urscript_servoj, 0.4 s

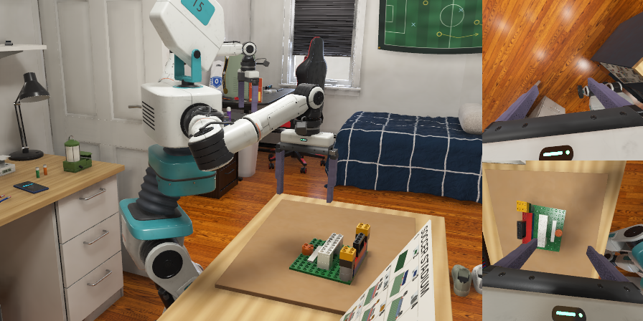R joints 86 112 -64 123 -76 108 -25, 233 -487 191, 1 0 -100, -63 78 -1, 128. L joints -34 132 37 80 124 -92 15, 477 402 267, 0 0 -100, 0 -100 0, 128. Torso joints 312. Base. Camera -394 -1460 610, 40 88 -28, 91 -41 1
servoj([1.5082, 1.9548, -1.1160, 2.1526, -1.3309, 1.8804, -0.4434]) # right
rq_move(1) # right
servoj([-0.5950, 2.3006, 0.6512, 1.3891, 2.1599, -1.5999, 0.2669]) # left
rq_move(0) # left
set_torso([0.312])
set_base([0.000, 0.000, 0.0000])

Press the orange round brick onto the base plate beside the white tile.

servoj([1.3950, 1.9429, -0.9331, 2.1265, -1.2525, 1.9339, -0.4198]) # right
rq_move(0) # right
servoj([-0.5958, 2.2991, 0.6506, 1.3920, 2.1589, -1.5972, 0.2682]) # left
set_torso([0.313])
set_base([0.000, 0.000, 0.0001])
